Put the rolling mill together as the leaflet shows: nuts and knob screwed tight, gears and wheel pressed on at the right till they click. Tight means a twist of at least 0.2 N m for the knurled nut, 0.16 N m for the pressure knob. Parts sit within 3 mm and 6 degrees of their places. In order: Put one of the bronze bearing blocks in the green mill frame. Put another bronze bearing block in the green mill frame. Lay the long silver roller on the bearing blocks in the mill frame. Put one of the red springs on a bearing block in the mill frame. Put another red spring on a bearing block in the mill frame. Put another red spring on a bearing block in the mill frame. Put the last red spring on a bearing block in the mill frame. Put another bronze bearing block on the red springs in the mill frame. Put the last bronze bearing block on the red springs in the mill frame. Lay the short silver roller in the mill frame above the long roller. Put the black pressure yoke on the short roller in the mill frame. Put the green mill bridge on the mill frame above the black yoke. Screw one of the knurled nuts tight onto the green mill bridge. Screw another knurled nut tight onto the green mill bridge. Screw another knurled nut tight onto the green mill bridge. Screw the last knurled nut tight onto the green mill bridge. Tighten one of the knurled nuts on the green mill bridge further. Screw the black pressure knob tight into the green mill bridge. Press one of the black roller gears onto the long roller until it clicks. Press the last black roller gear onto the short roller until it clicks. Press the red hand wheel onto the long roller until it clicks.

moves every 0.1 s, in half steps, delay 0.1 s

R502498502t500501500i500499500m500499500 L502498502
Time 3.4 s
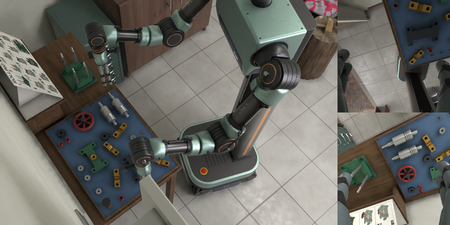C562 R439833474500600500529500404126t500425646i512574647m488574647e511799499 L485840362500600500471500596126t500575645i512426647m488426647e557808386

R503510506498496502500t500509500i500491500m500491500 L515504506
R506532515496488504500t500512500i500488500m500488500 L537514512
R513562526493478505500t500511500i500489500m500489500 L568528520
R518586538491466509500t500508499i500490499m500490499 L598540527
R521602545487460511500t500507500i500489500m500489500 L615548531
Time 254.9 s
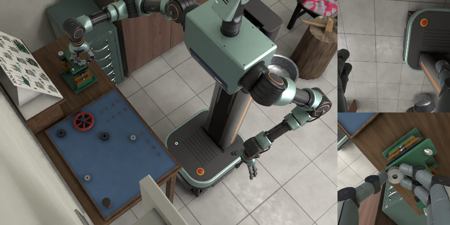C562 R408866508500600500401500513017t500483645i512516646m488517647e469824557 L603933404500600500438500579126t500575645i512426647m488426647e660828435

R504498500502616500500
R502498500500618500500
R502498502500614500500m500494498
R502496500500616500500t500503499i500498499m500498499
R502496500500616500500t500501500i500501500m500501500
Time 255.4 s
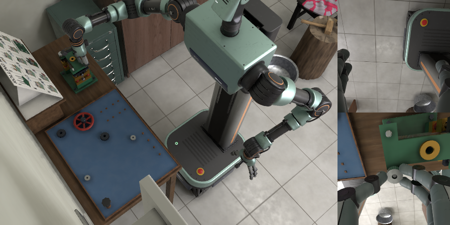C562 R408866507500600500464500593017t500482645i512516645m488515646e468824556 L603933404500600500438500579126t500575645i512426647m488426647e660828435

R502498500500564500500t500499500i500502500m500503500
R504498500500474500500t500497500i500503500m500503500
R504498500500410500500t500497499i500504500m500504500
R504498500500388500500
R502498500500384500500t500499500
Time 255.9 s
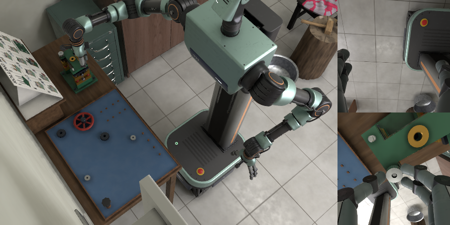C562 R408866508501600500472500596023t500479645i512519646m488519646e468824556 L603933404500600500438500579126t500575645i512426647m488426647e660828435

R502498500500384500500t500499500m500503500
R502498502498382500500t500499501i500501501m500502500
R504498502498384500500i500501501
R502498502500384502500i500501501
R502498500500382502500
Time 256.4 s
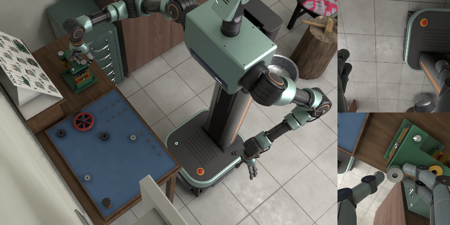C562 R408866508501600500403501522028t500477645i512522646m488522647e469824557 L603933404500600500438500579126t500575645i512426647m488426647e660828435

R502498500500384500500
R502498500500386500500
R500498500500384500500
R500498502500384500500
R500498502500386500500
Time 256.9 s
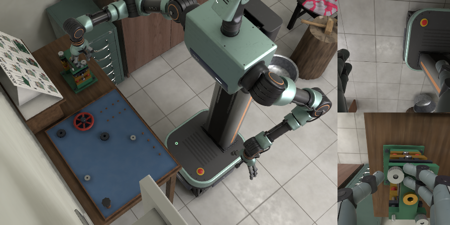C562 R408866508500600500442500419028t500477646i512522647m488522647e469823557 L603933404500600500438500579126t500575645i512426647m488426647e660828435

R500498500500382500500
R500498500500384500500
R500498500500386500500
R500498498500386500500
R502498498500386500500
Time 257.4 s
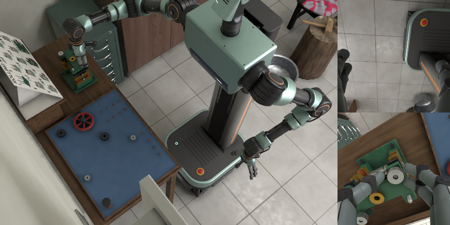C562 R408866508500600500534500406028t500477646i512522647m488522647e469823557 L603933404500600500438500579126t500575645i512426647m488426647e660828435

R502498498500386500500
R500496498500382500500
R500496498500384500500
R502498498500386500500t500505500i500495500m500495500
R502498498500384500500
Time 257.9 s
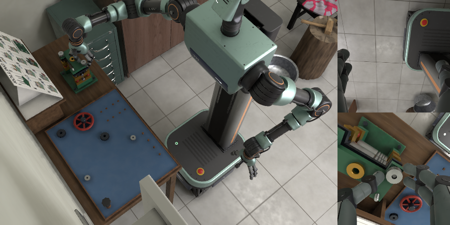C562 R408866508501600500600499494028t500477646i512522647m488522647e468824556 L603933404500600500438500579126t500575645i512426647m488426647e660828435

R502498498500404500500t500505500i500495500m500495500
R502498500500446500500t500503499i500498499m500499499
R504498500498482500500t500508497i500495498m500496498
R504498500t500506497i500497498m500497498
Rt500508497i500496499m500496499
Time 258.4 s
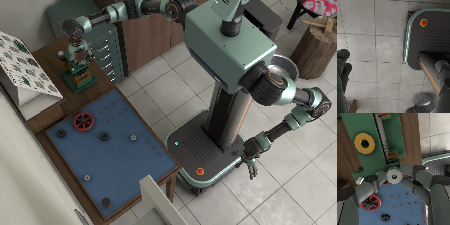C562 R407866508501600500588499548019t500481645i512517646m488518646e468824556 L603933404500600500438500579126t500575645i512426647m488426647e660828435

R504496500502520500500t500510496i500495498m500494498
R504496500502562500500t500512495i500493498m500493498
R504496500500600500500
R504496502500616500500t500513496i500492498m500493498
R504496502500614500500
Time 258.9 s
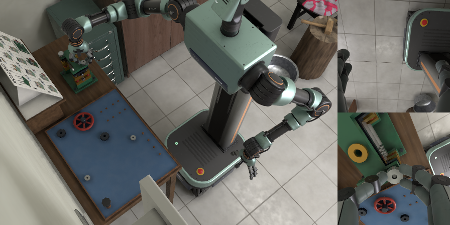C562 R407866508501600500600499499016t500482645i512515646m488516645e468824556 L603933404500600500438500579126t500575645i512426647m488426647e660828435

R504496502502614500500t500512496
R504498502502616500500t500510496i500494498
R504498500500618500500t500509497m500494499
R506498501500618500500t500507497i500495498m500495499
R504498500500616500500m500496499
